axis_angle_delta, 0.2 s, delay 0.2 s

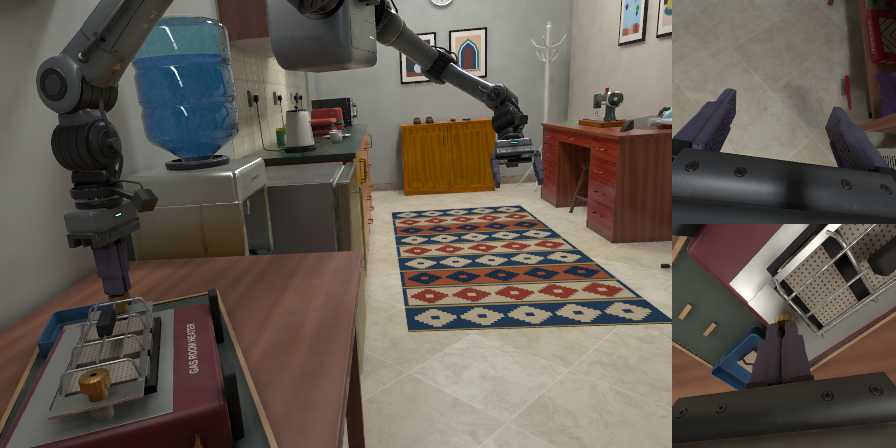R -142 -650 135, 0 0 -100, 11 -99 0, 6. L 443 139 140, 14 -73 -67, -99 -17 -3, 94. Base. Camera 403 -1167 378, -33 91 -25, 94 32 -8

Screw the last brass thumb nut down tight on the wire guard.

right position: 0.1 0.0 -0.9; rotation: 0.00 0.00 1.00 16.1; gripper: 0.8
left position: 0.0 0.0 0.0
base: 0.0 0.0 0.0
